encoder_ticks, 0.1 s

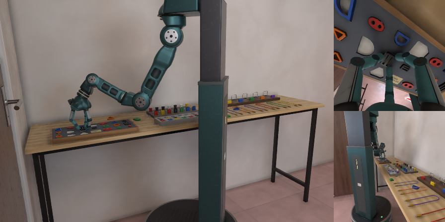R joints -12 22 99 18 -85 155, 525 134 38, 0 0 -100, -75 -66 0, 34, tips 0 -24 153, 22 13 153, -23 13 152. Torso joints 615. Base. Camera -294 1246 426, 30 -92 -24, -95 -31 -3
1906,2294,3177,2257,1084,3816,34,0,-24,153,22,13,153,-23,13,152,615,0,0,2048

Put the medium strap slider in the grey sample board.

1906,2293,3176,2257,1086,3815,19,0,-23,152,20,12,152,-20,12,152,615,0,0,2048
